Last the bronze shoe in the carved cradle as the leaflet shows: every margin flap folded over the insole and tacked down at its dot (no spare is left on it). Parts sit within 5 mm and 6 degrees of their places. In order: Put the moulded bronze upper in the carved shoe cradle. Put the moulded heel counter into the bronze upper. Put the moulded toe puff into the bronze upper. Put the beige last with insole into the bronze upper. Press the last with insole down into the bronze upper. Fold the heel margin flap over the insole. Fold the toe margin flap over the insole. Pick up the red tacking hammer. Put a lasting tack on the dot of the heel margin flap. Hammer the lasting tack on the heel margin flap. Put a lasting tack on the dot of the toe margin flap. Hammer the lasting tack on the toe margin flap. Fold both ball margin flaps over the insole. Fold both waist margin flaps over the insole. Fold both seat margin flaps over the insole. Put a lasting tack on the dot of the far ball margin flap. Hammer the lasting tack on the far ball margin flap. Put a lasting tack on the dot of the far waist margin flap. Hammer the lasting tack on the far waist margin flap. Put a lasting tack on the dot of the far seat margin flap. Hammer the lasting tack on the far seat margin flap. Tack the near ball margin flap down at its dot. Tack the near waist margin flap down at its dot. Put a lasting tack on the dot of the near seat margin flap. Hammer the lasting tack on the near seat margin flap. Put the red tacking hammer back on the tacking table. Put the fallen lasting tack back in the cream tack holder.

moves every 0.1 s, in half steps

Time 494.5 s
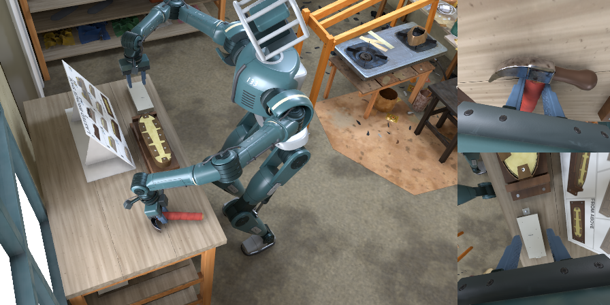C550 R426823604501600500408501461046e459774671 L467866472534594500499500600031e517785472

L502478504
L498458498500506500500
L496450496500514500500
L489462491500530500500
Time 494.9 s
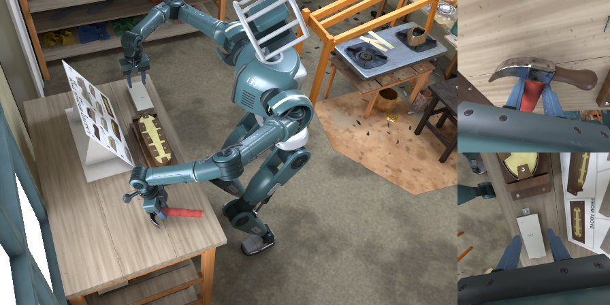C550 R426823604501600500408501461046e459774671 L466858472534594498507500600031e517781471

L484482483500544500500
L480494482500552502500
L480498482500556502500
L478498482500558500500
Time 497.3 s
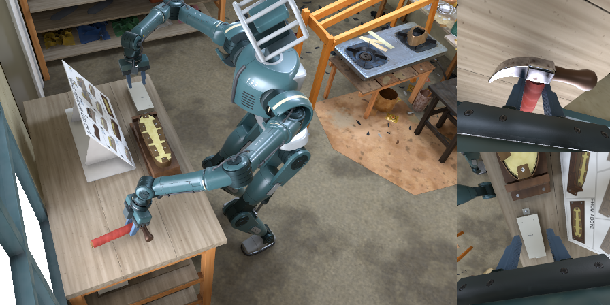C550 R426823604501600500408501461046e459774671 L437857452470594484547500412031e525781465

L489528495498528500500
L494538501498516500500
L498538500
L500526500
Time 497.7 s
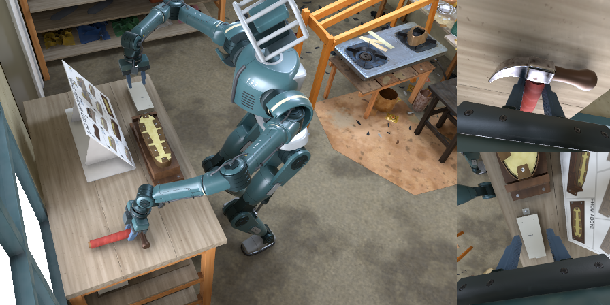C550 R426823604501600500408501461046e459774671 L436865452468594487538500407031e524787466

L502512500
hold
hold
L500504500502500500520
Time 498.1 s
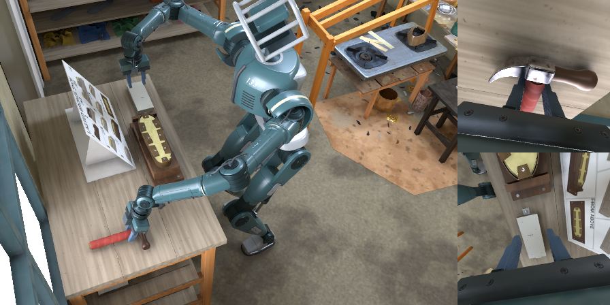C550 R426823604501600500408501461046e459774671 L436866452468594486538499407031e523788466

hold
hold
hold
hold
hold
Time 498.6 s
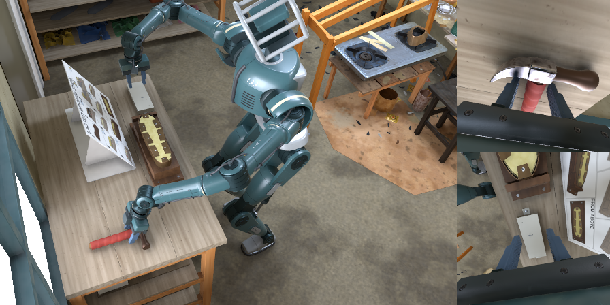C550 R426823604501600500408501461046e459774671 L436866452468594487538500407050e523788466

L502504498
hold
L504498498
L504486498
L504462502
L506436503
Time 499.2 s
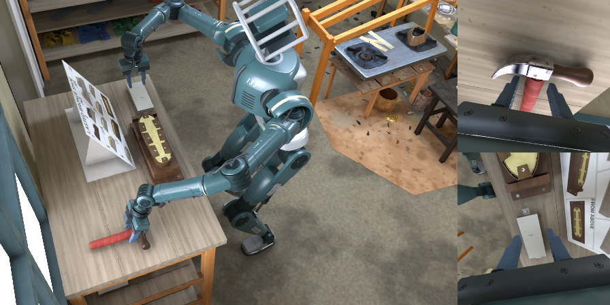C550 R426823604501600500408501461046e459774671 L437862452468594487538500407051e524785465

L512416501
L525406493
L541404486e546442475
L556406478e562446472
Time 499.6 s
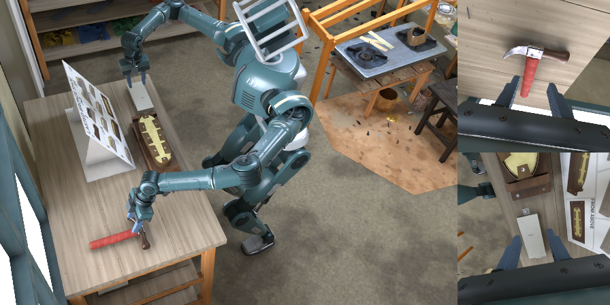C550 R426823604501600500408501461046e459774671 L442842451468594487538500407051e533774460

L566410473
L569414471
L560426476500500498500
L543446484
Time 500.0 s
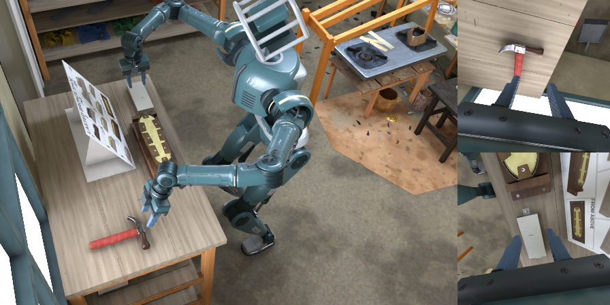C550 R426823604501600500408501461046e459774671 L457823445468594487538500408051e548767455

L525468489
hold
L502498498
hold
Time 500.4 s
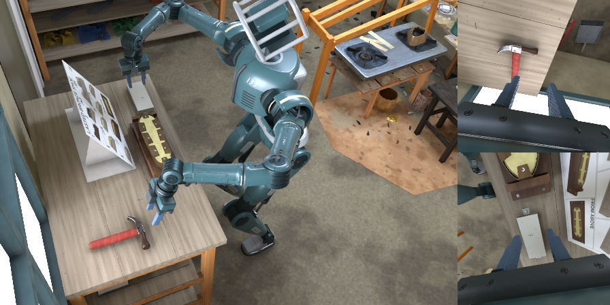C550 R426823604501600500408501461046e459774671 L460819444469594487538500408051e552766454

hold
hold
hold
L498502500
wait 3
B500501500
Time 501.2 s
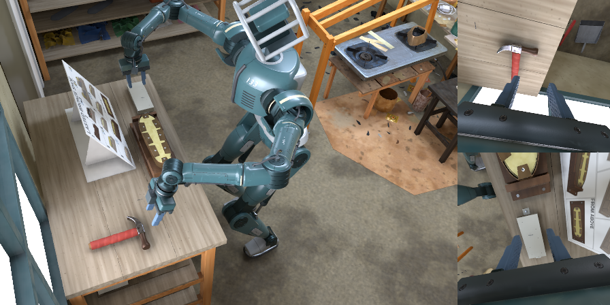C550 R426823604501600500408501461046e459774671 L460820444469594487538500408051e551766454

B500505500
B500511500
B500517500
B500522500
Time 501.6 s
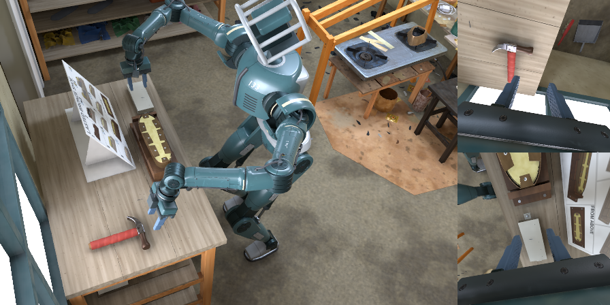C550 R428823599501600500408501461046e461774667 L462820439469594487538500408051e553766450

B500526500
B500529500
B500532500
B501534500
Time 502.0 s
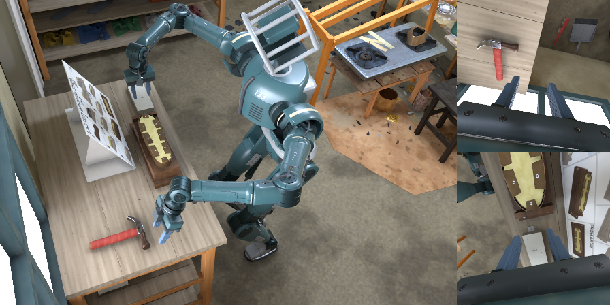C550 R434823587501600500408501461046e466774655 L467819426469594487538500408051e558766438

B501535500
B500535500
B500534500
B500532500
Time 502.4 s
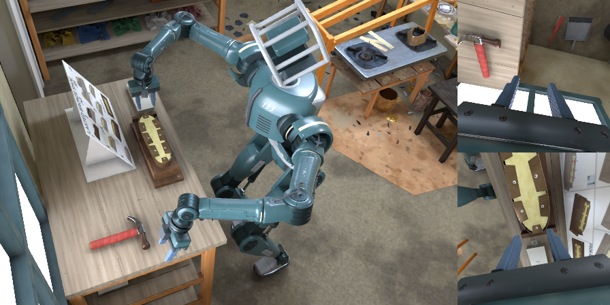C550 R440823573501600500408501461046e472774641 L473819412469594487538500408051e564766424

B500529500
B500526500
B500522499
B500517499
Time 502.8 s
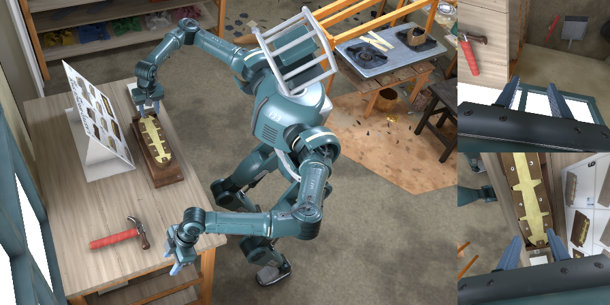C550 R444823563501600500408501461046e477774630 L477820402469594487538500407051e569766413

B500512500
B500506501
hold
hold
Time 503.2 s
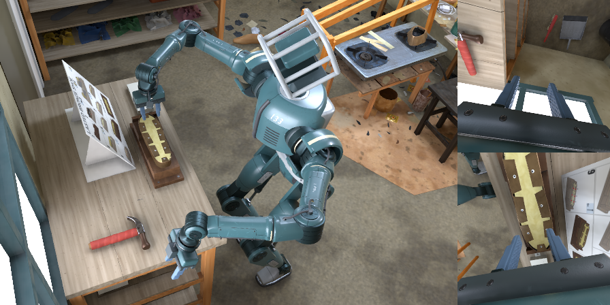C550 R445823560501600500408501461046e478774627 L479820400469594487538500408051e570766410

hold
hold
hold
R506500479500512500467
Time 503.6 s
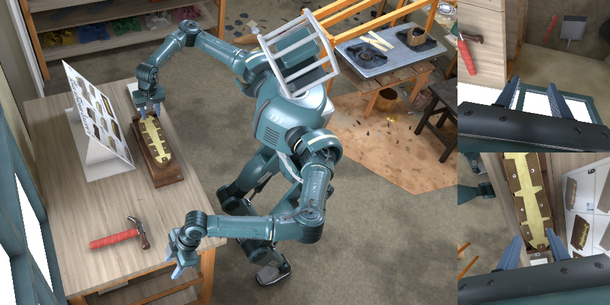C550 R445823560501600500408501462045e478774627 L478820400469594487538500408051e570766410

R514498454500524500500
R521496426500540500500
R527496405500552500500
R530496395502558500500
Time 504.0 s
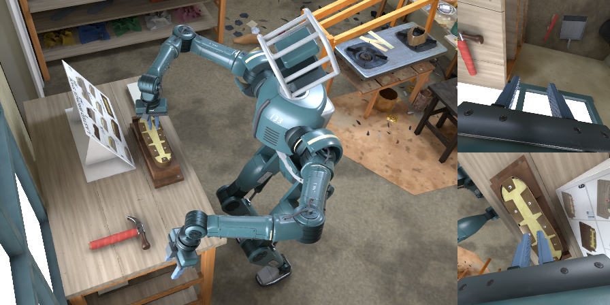C550 R450823542501600500400501494013e473772616 L478820400469594487538500408051e570766410

R528496393502558502500e475482408
R522500395500560502500e483480411
R514508402498560500500
R497518412498560500500
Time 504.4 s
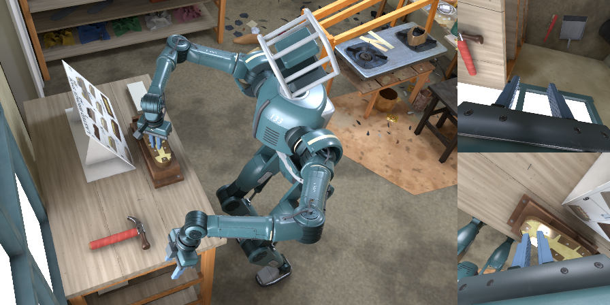C550 R454823520501600500408501538013e469769595 L479820400469594487538500408051e570766410

R480528420500558502500
R472534422500558502500
R472536422500558502500
R473540428500556502500
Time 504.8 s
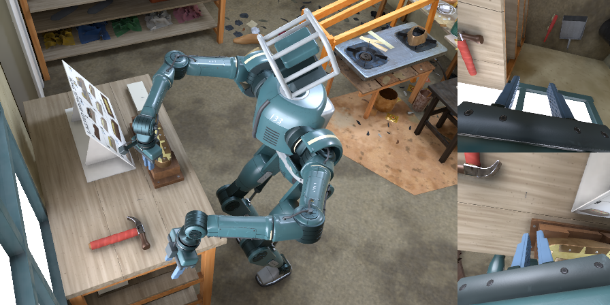C550 R448831502500600501433500574013e469772576 L478820400469594487538500408051e570766410

R471544434498550502500
R473558452498540500500
R475570470500528500500
R474576480500520502500
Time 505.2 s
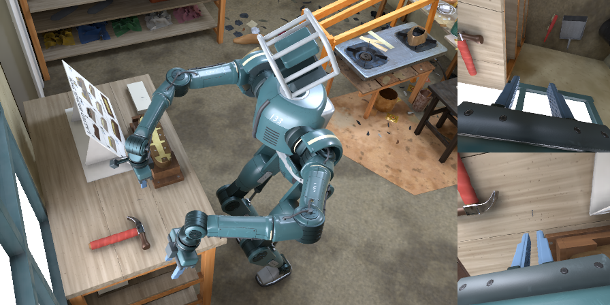C550 R443845493501600500456500590013e471780562 L478820400469594487538500408051e570766410

R476576484498516502500
R483562488498512502500
R487542491500508502500
R494520497500504500500
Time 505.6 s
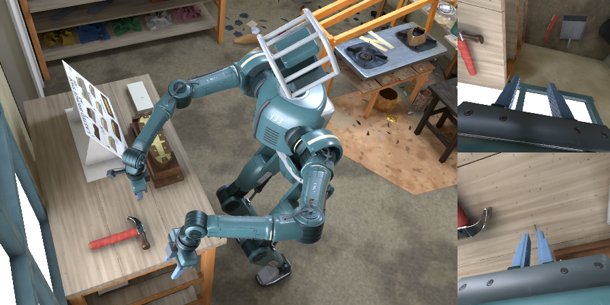C550 R439857490500600500464500593013e474788556 L478820400469594487538500408051e570766410

hold
hold
hold
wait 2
R498500500
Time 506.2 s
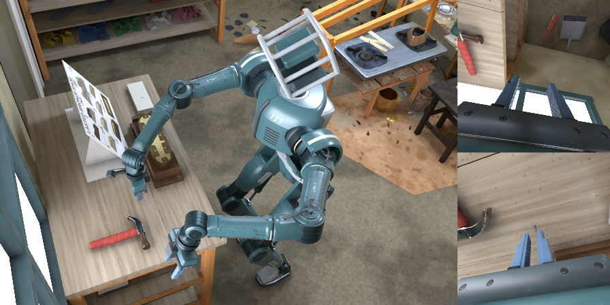C550 R439857490500600500464500593013e474789555 L478820400469594487538500408051e570766410

hold
hold
hold
R500508502500502500500
R498514502500504500500
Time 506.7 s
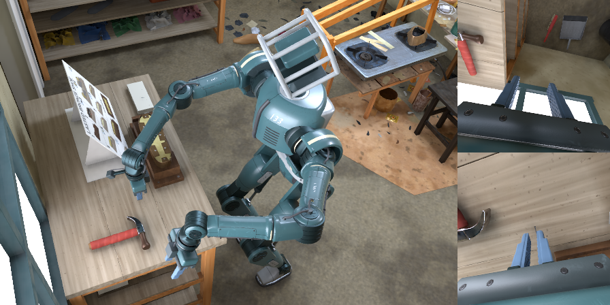C550 R439858491500600500465500594013e474789555 L479820400469594487538500408051e570766410

R496522502500506500500
R494528501500506500500
R496526500500504500500
R496516500500504502500
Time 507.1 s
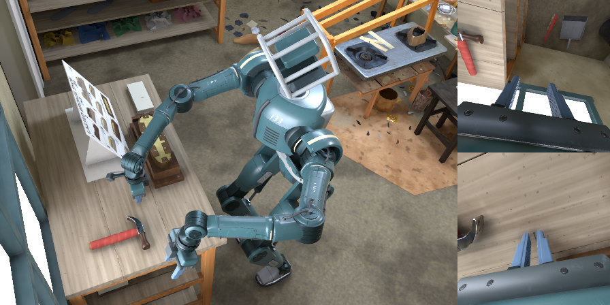C550 R438863491500600500469500595013e475792554 L478820400469594487538500408051e570766410

R498508502
R500502502500500500500
R500500500
hold
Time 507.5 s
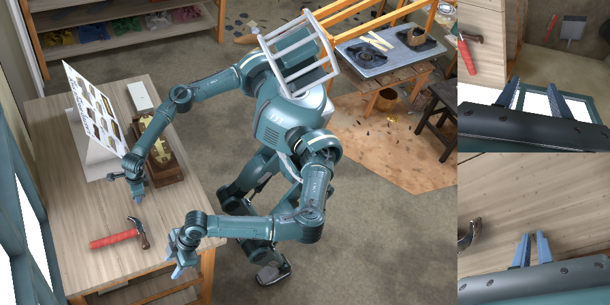C550 R438864491500600500469500595013e475793554 L478820400469594487538500408051e570766410

hold
R500506500500498500500
R500510500
R498506500500498500500
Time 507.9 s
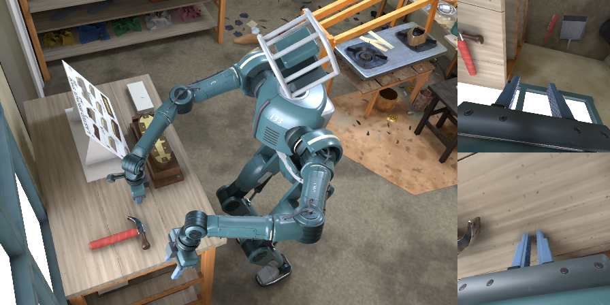C550 R438865491500600500468500595013e476793554 L478820400469594487538500408051e570766410

R498502500
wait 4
R500502500
hold
R500504500
hold
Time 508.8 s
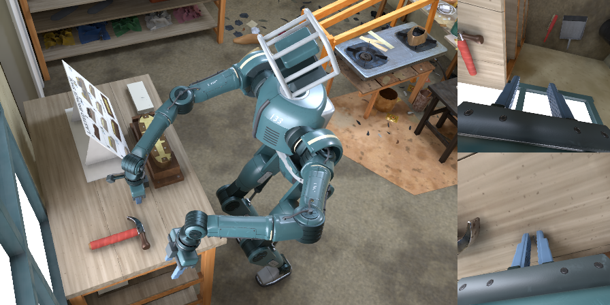C550 R437865491500600500468500595013e476794554 L479819400469594487538500408051e570766410

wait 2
R500504500500500498497
hold
R500504500500500500500
R502502498500500500497
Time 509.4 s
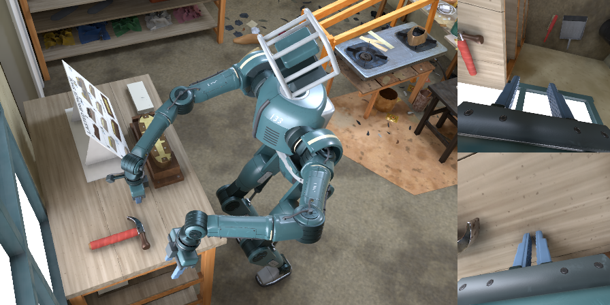C550 R437865491500600500468500595010e476794553 L479820400469594487538500408051e570766410

hold
R500502500500500500497
R500502500
hold
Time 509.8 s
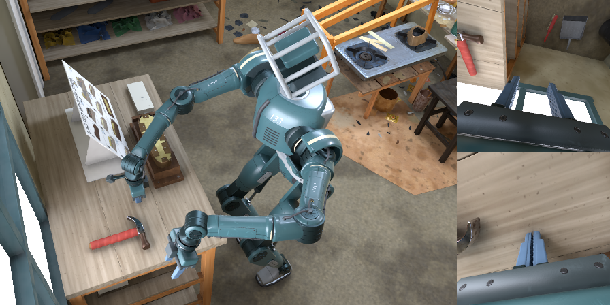C550 R437865491500600500468500595002e476794553 L479820400469594487538500408051e570766410

R500504500500500500508
hold
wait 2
R500500500
R500498500
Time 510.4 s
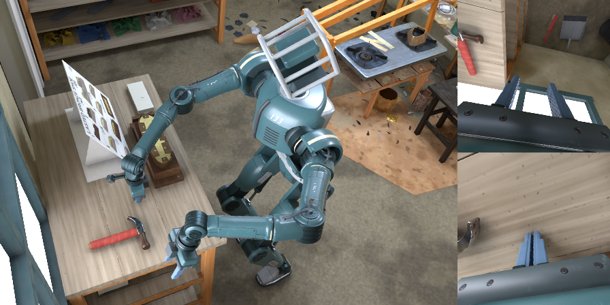C550 R437865491500600500468500595003e476794553 L478820400469594487538500408051e570766410

R500490500
R500480500
R500472500
R498468500
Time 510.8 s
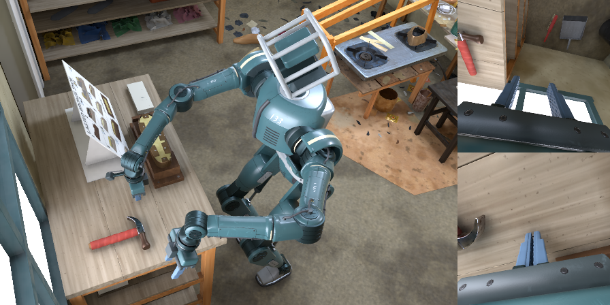C550 R437861491500600500468500595003e475792554 L478820400469594487538500408051e570766410

R500472500
R500480500
R500490500
hold
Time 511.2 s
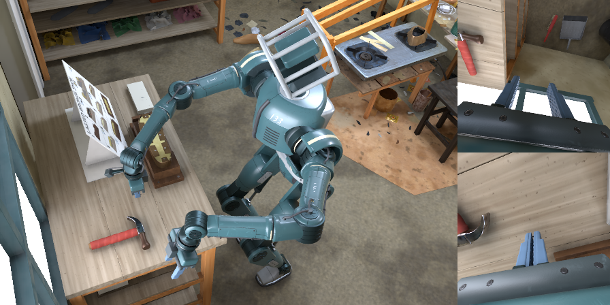C550 R437857491500600500468500595003e474789555 L478820400469594487538500408051e570766410

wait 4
R500502500
hold
hold
hold
R505486510
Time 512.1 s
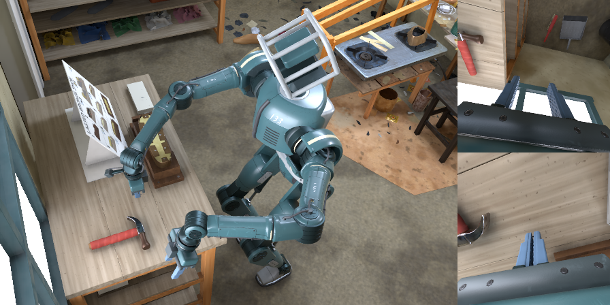C550 R437857491500600500468500595003e474789555 L478820400469594487538500408051e570766410

R512468519500498500500
R515446531
R520434540
R523426546500498498500
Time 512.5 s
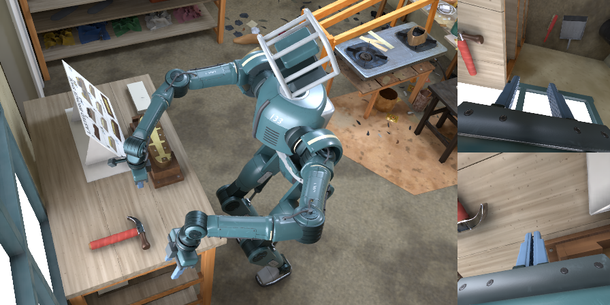C550 R441846497499600500467500594003e470782566 L478820400469594487538500408051e570766410

R521430550
R512440563502498498500
R506452578502496498500
R499462589
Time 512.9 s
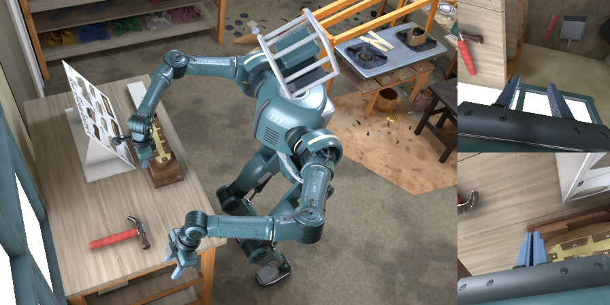C550 R444833511500600500465500594003e468774582 L479820400469594487538500408051e570766410

R490470598500498500500
R478482599500498500500
R467492598502498500500
R461498596502498500500
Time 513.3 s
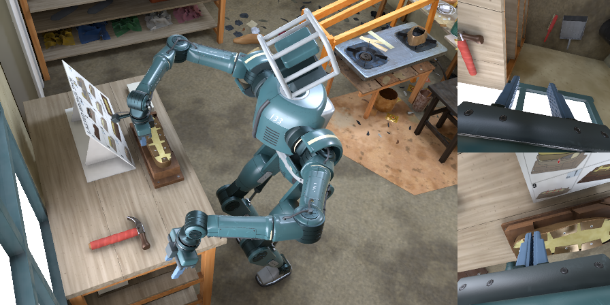C550 R439828533500600500463500593003e469772602 L479820400469594487538500408051e570766410

R459500596
R458500599500498500500e518500563
R457500597
R457500595500498500500
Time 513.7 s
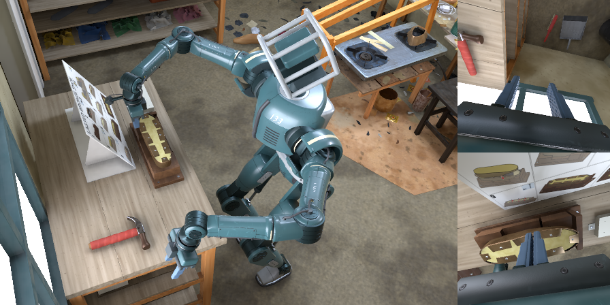C550 R430828555500600500462500593003e473773616 L479820400469594487538500408051e570766410

R457502597
R458500599
R459500596
R467506596500498500500
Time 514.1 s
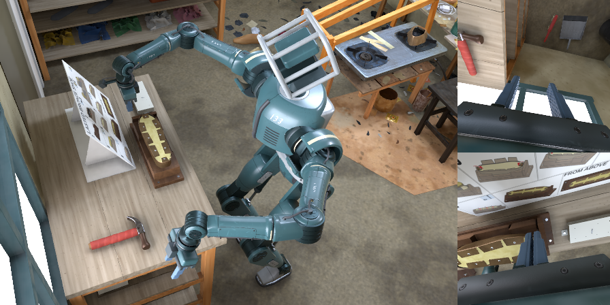C550 R421828576500600500461500592003e477775626 L478820400469594487538500408051e570766410

R477512595
R489518594
R501524590
R505526590e530506541
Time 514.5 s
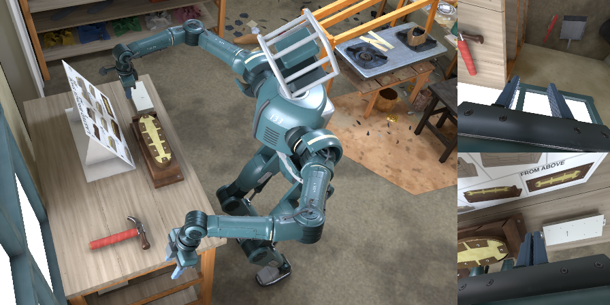C550 R418832597500600500461501592003e483778635 L478820400469594487538500408051e570766410

R507528590
R504528586
R504532580
R501538568
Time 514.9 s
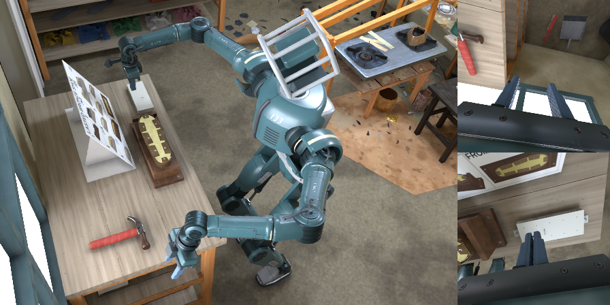C550 R420839616500600500461501592003e490780643 L478820400469594487538500408051e570766410

R498544557
R497546549
R498544544
R497534534
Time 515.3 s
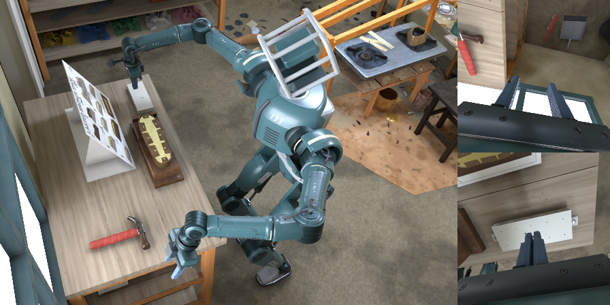C550 R419849628500600500461500592003e491783644 L478820400469594487538500408051e570766410

R498524522
R499512510
hold
R500500500
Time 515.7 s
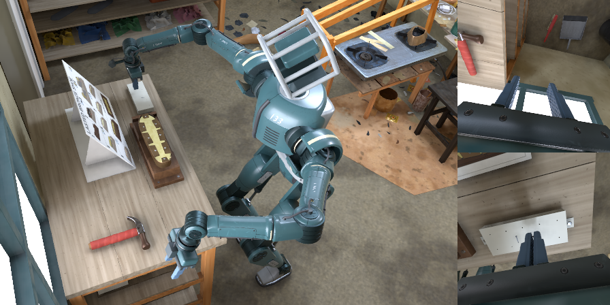C550 R419852631500600500461500592003e491784644 L479820400469594487538500408051e570766410

hold
R500502500
R502508500
R504514498
R506522497
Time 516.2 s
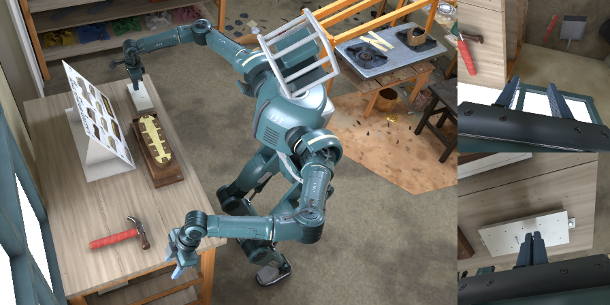C550 R419854631500600500461500592003e491784644 L478820400469594487538500408051e570766410

R506528497
R504526498
R502520498
R500510498
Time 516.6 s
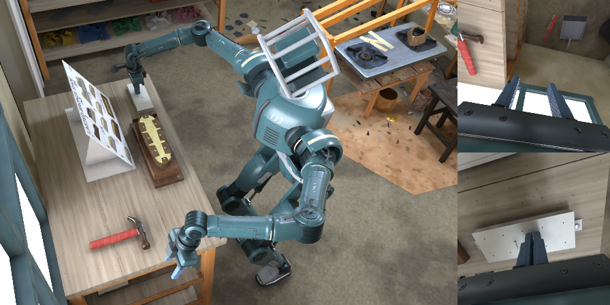C550 R420859630500600500461500592003e491786644 L478820400469594487538500408051e570766410

R500504500
hold
hold
R500502500500502500500
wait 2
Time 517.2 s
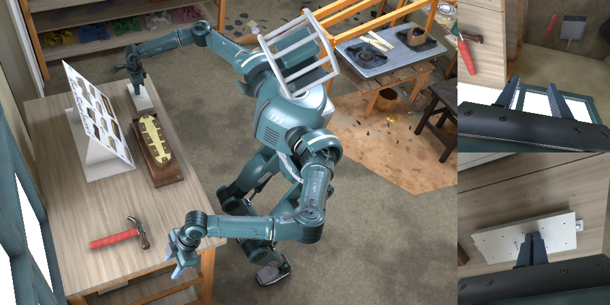C550 R420860630500600500461500592003e491786644 L479820400469594487538500408051e570766410

R500502500500500500513
hold
hold
hold
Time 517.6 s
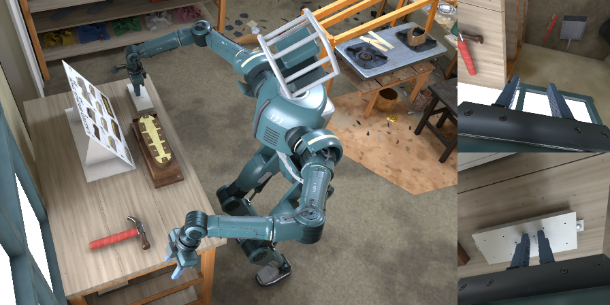C550 R420860630500600500461500592015e491786644 L479820400469594487538500408051e570766410

hold
R498498502
R498490504502500500540
R500466502502498500540
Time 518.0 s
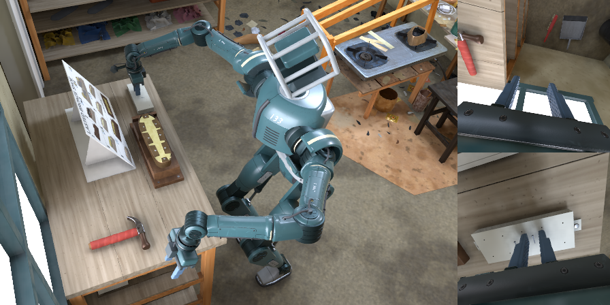C550 R420858631500600501461499592023e491786644 L478820400469594487538500408051e570766410

R504442500500498500540
R513420505500500500532
R521404512
R530394515
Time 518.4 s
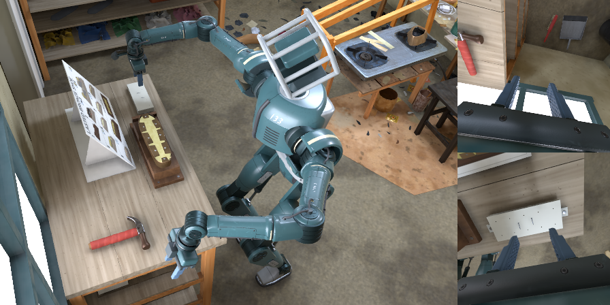C550 R424839632500600501461499592059e496783648 L478820400469594487538500408051e570766410

R536388517
R538388516
R536394517
R528418515
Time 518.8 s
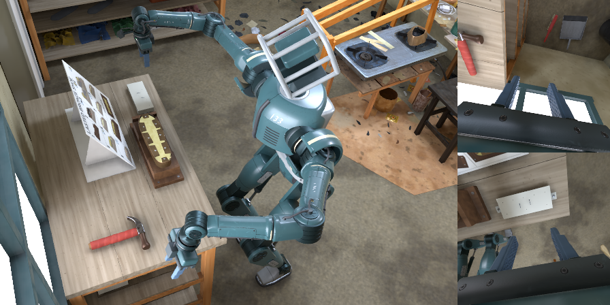C550 R432815636499600501461499592060e502780653 L479820400469594487538500408051e570766410

R519444510
R509472505
R502492500500500500500
hold
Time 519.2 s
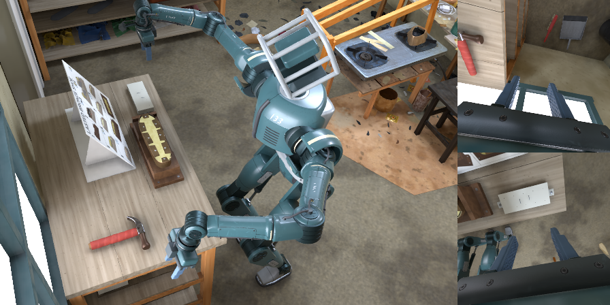C550 R434810637500600501461499592060e503780653 L478820400469594487538500408051e570766410

hold
hold
hold
hold
